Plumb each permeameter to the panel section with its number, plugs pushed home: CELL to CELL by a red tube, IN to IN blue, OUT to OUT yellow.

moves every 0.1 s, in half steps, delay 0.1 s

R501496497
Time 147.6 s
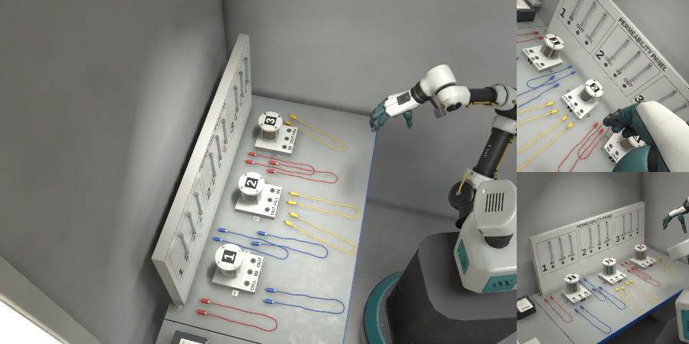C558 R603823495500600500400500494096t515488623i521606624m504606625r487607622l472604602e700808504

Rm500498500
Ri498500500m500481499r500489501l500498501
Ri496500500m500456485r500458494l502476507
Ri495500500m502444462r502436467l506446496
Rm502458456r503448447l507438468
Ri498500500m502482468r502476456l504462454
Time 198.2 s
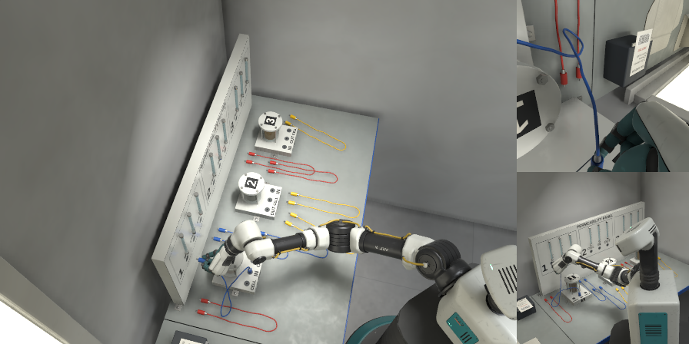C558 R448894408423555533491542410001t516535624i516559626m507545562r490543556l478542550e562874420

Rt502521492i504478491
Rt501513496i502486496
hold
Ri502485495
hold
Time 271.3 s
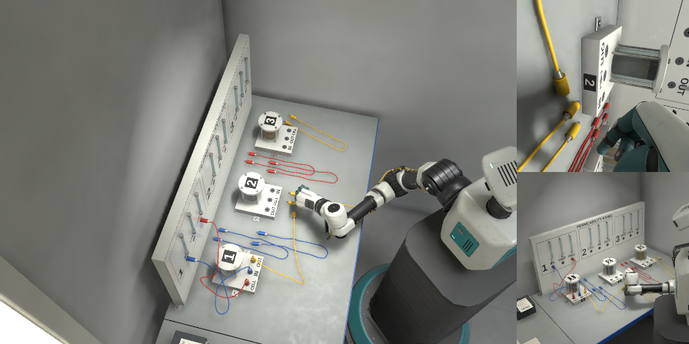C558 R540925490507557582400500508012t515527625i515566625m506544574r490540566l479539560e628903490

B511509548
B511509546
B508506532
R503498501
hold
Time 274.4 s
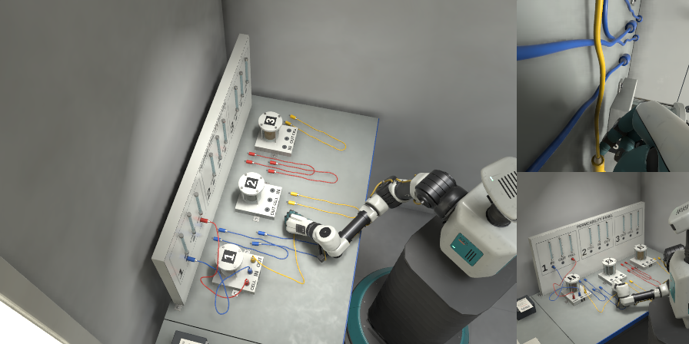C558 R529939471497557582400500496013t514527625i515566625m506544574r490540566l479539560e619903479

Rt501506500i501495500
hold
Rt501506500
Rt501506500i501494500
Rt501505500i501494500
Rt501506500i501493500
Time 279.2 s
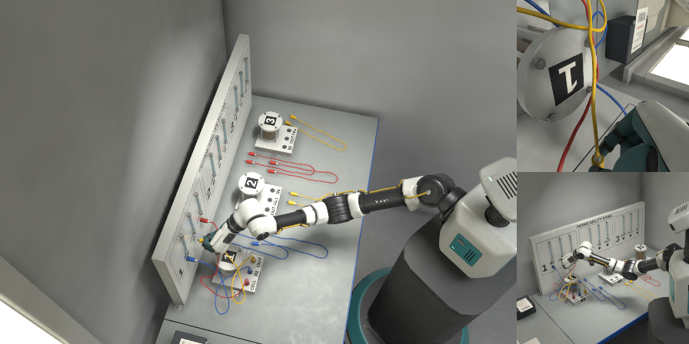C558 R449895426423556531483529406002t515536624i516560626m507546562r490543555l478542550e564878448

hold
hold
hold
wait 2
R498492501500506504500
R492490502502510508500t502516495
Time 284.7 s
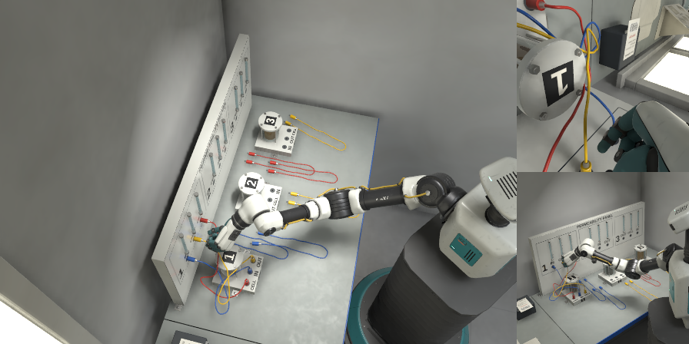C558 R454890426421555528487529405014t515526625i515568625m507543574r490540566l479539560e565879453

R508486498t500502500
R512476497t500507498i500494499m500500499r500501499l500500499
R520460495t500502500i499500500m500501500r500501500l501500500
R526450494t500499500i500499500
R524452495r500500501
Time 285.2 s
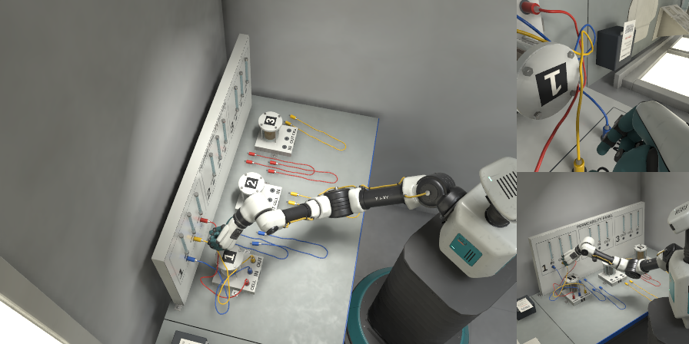C558 R456885425421555528487529405010t515530624i515566625m507543574r490541565l479539559e565879454

R519464498
R511480499
R506488499
R504494498
hold
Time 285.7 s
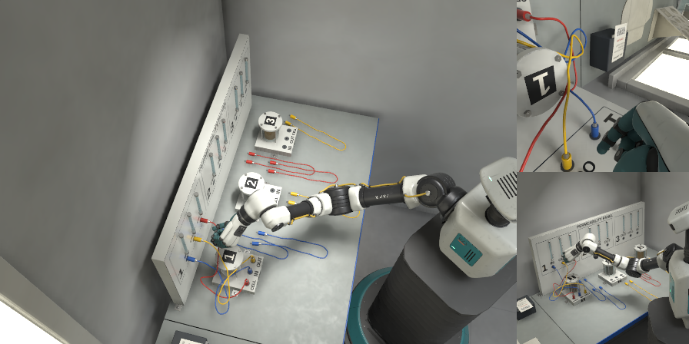C558 R458880425421555528487529405013t515527624i515566625m507544574r490540566l479539560e565878456

hold
B498498495
B493494482
B486488463
B480484447
R506496508498500501500 B476481438
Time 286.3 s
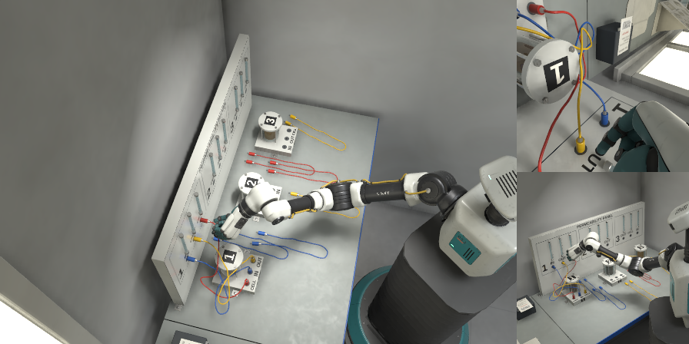C558 R460880437423555532482530406013t515527624i515566625m507544574r490540566l479539560e568878465

B476480437
R505496496 B478482444
B484487459
R499496489 B492494478
hold
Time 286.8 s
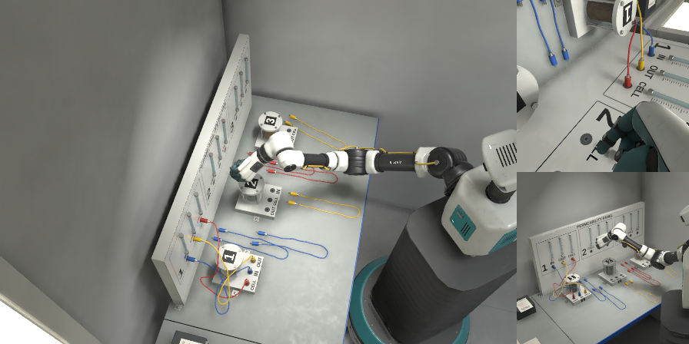C558 R474880493431555546464529411013t515527624i515566625m507544574r490540566l479539560e585878496

hold
hold
hold
hold
hold
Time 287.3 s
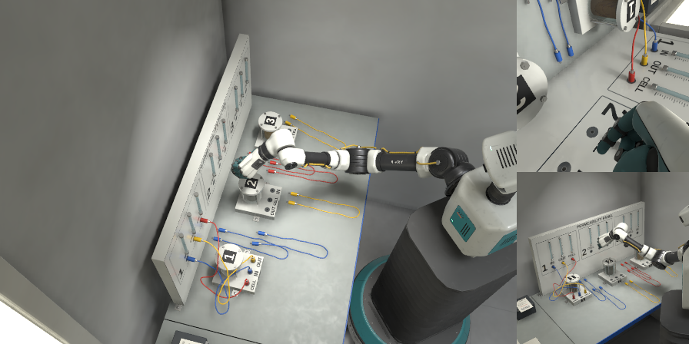C558 R475880494431555547463529412013t515527624i515566625m507544574r490540566l479539560e586878497

hold
hold
hold
hold
R502508495496498502500
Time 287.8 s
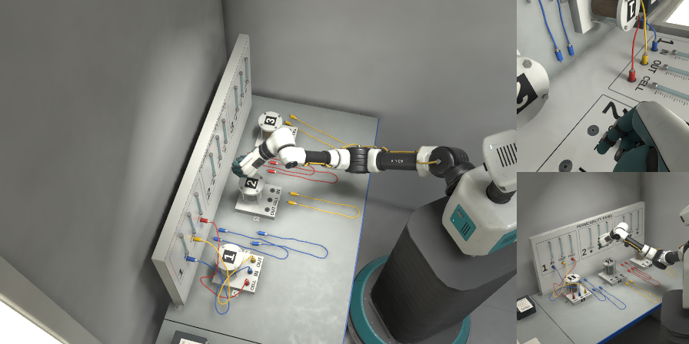C558 R475880494431555547463529412013t515527624i515566625m507544574r490540566l479539560e586878497

R500520487491498504500
R495530462485496505500
R489528436481494507500
R483518404481494507500
R478508384484496508500
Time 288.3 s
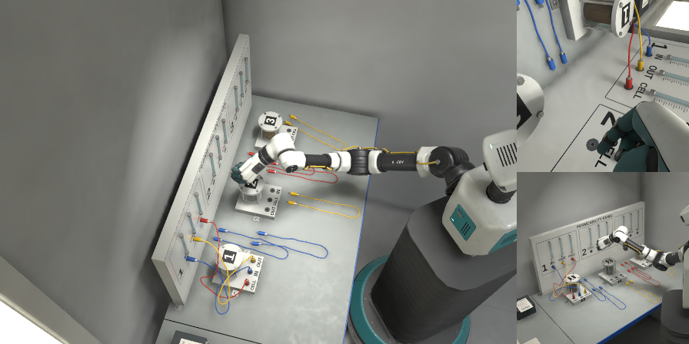C558 R473885488429557541464520409013t515527624i515566625m507544574r490540566l479539560e587881496

R475504374486496507500
R477514382487498506500
R482540407489498505500
R487570431489498505500
R494600461491498504500
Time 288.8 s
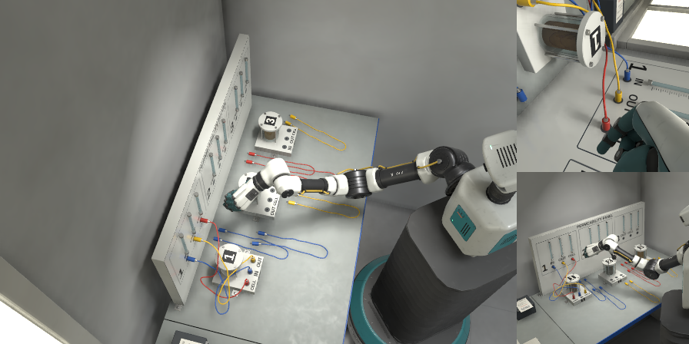C558 R467890461425558532466508406013t515527624i515566625m507544574r490540566l479539560e584885475

R499616479493498503500
R503620492495500503500
R503612496495500503500
R504588498
R502558499
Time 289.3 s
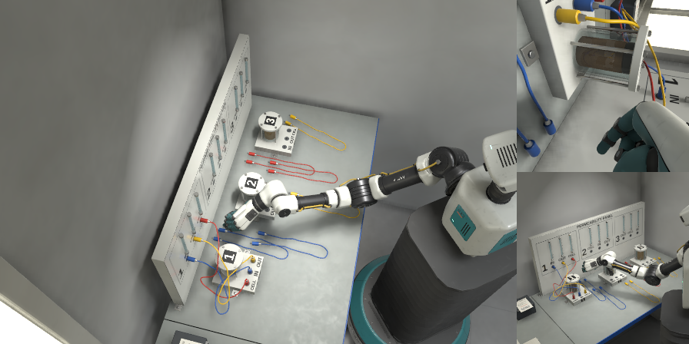C558 R466917455423558528466501406013t515527624i515566625m507544574r490540566l479539560e589891470

R504528498
hold
hold
hold
hold
R498502501
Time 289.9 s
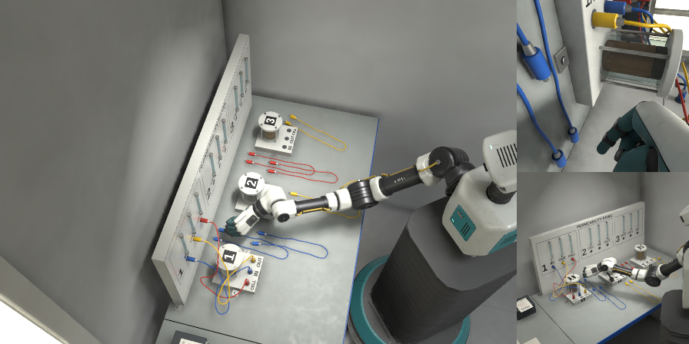C558 R466925455423558528467500406013t515527624i515566625m507544574r490540566l479539560e589891469

R493512503
R485526505499498503500
R480536505
R483538506
R488536503
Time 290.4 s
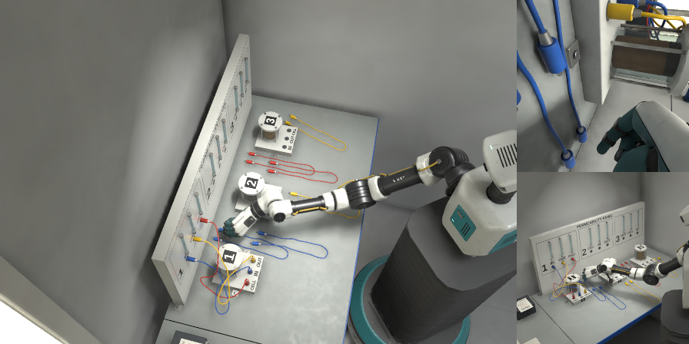C558 R463930456422557527467500405013t515527624i515566625m507544574r490540566l479539560e586888468

R496530502
R500524500
R504516498
R504508498
hold
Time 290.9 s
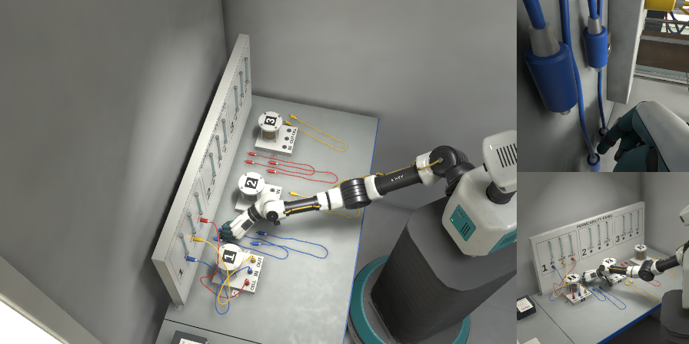C558 R461938457422557527467500405013t515527624i515566625m507544574r490540566l479539560e581882465

hold
hold
Rt501505500i500496500
hold
Rt500505500i500496500
Rt500505500i500495500
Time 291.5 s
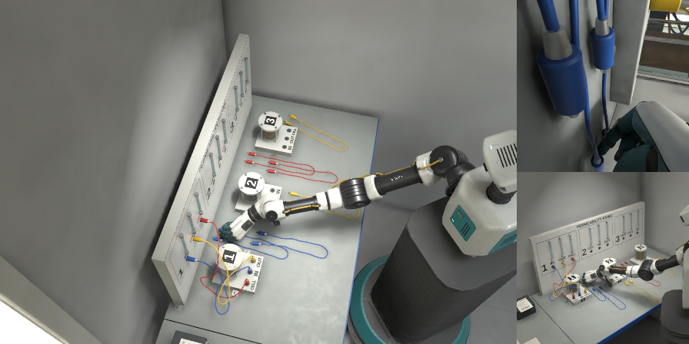C558 R461939457422557527467500405009t515530624i515564625m507544574r490540566l479539560e580882465

Rt500505500
Rt501505500i501495500
Rt501504499i501495499
Rt502514495i503484494m500500498r500500498l500500498
Rt503524490i505475489m500500497r500500497l500500497
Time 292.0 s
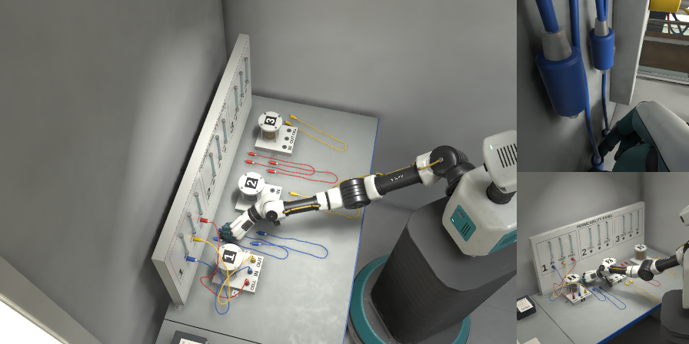C558 R461939457422557527467499405003t515534625i515561626m507544574r490540566l479539560e580882465

Rt503527488i505472487m500500497
Rt503527488m500500497r500500497l501500497
Rm500500497r500500497
Rm500500497l501500498
Rm500500497r499500497l500500498
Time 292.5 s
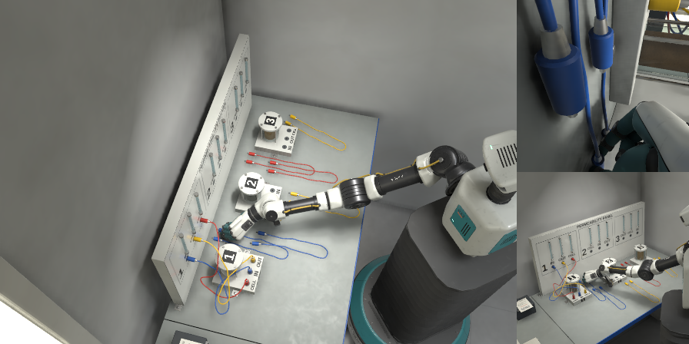C558 R461939457422557527467499405000t514537624i516560626m507544570r491540562l480539556e580882465

hold
Rt505525489m500500497r500500497l500500498
hold
Rm500500497r500501498l500501498
R504490500
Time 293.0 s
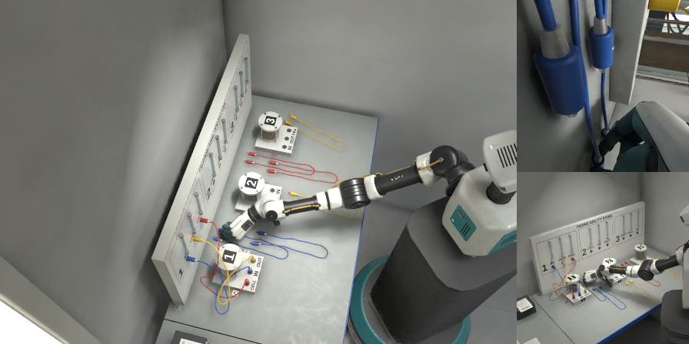C558 R461939457422557527467499405000t514537624i517560626m507544566r490540558l479539553e580882465

R506480499
R508464498499500498500t506525489m500501498r500501499l500501499
R513452498496502497500t505518493i503479491
R527450500493506495500t504511496i501486495r500501499l500501499
R541456502489510492500t503511497r499501499l500501500
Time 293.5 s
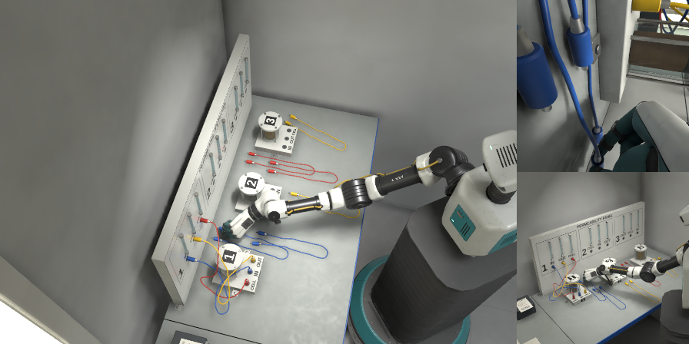C558 R462934457423558526467499406001t515537624i518560626m507545563r490541557l478541551e583885467

R553462503483514488500t504511497r499502499
R558462505480518485500t504515495i501484494
R566464508476522483500t504519493i503482493
R567464510474524479500t503522492i503480492
R570464513472528478500t503524490i504477490
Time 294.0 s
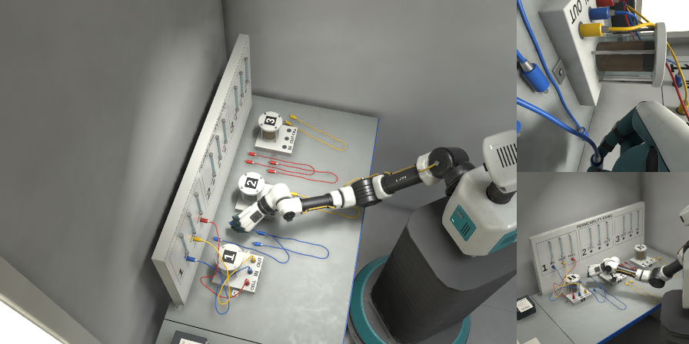C558 R474926458433569526455491411002t516535624i516559625m507545562r490543556l478542551e595896474

R569462514469530477500t503526489i505474489
R570464517469534477500t503527488i505473487
R569464518469534477500
R568466521469538477500
R566466522467540478500
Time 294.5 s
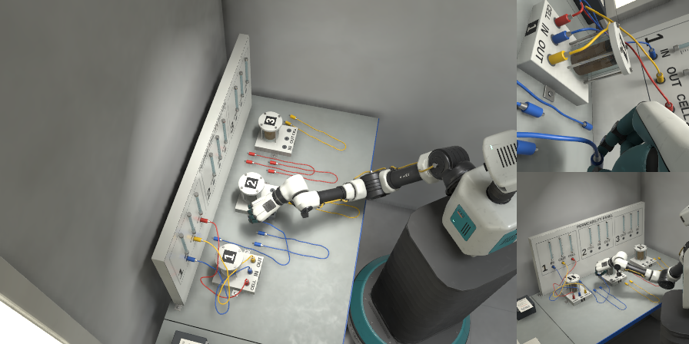C558 R491918462453586522432481429001t516536624i517559625m507545562r490543556l478542551e604900485

R560468524467542478500
R557470526468542480500
R551474529468544480500
R547478528469546482500t503524490i504475489
R542480531470548483500t502516494i502482493
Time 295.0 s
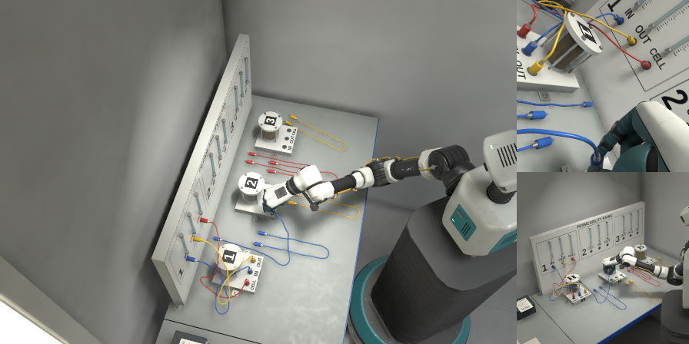C558 R506912468474596510410480461001t516536624i517559625m507545562r490543556l478542551e610898498

R538482533471548485500t502512496i502487496
R534486535472550489500t501512496
R528488535472550492500
R523492538472550493500
R518494538471550494500
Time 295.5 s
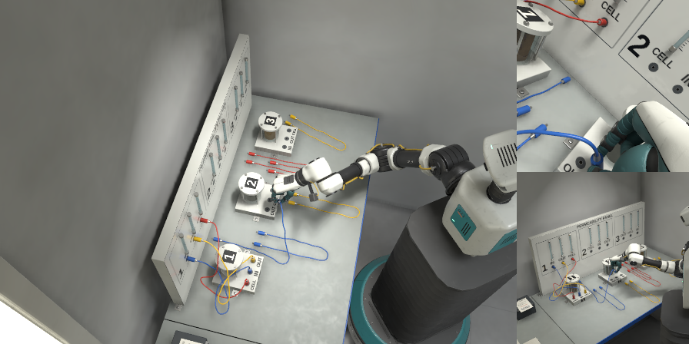C558 R515909475485599494401486504002t516535624i516560626m507545562r490543556l478542551e615892511

R513498540471552496500
R507500543473554500500
R502502546472554502500
R496506546471554505500
R490512549470556508500
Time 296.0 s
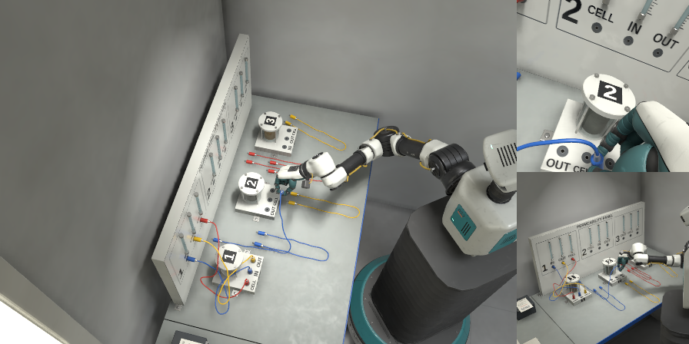C558 R517910485481596478412493547002t516535624i516560626m507545562r490543556l478542551e618882523

R484516550471556509500
R477522549474552510500
R474530543478544510500
R477540531485532510500
R485544519490518507500
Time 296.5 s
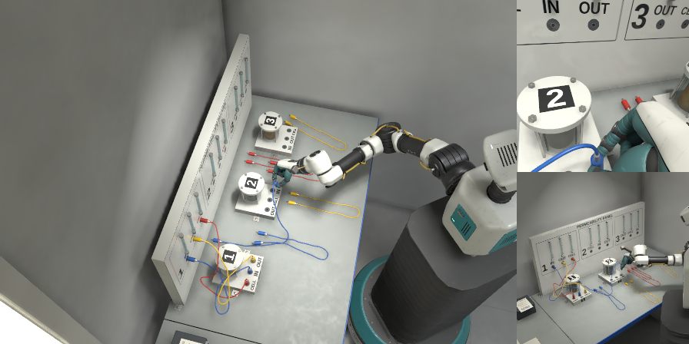C558 R512914497463587469440503580002t516535624i516560626m507545562r490543556l478542551e619882524

R494538505495508504500
R498526501
R501512497
hold
hold
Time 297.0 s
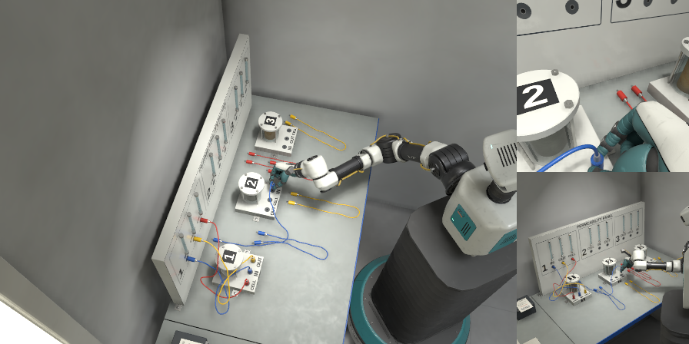C558 R509923499457585468447505585002t516535624i516560626m507545562r490543556l478542551e621889518

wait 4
R499498498
hold
hold
hold
R504504500505500511500t501512496i502485494
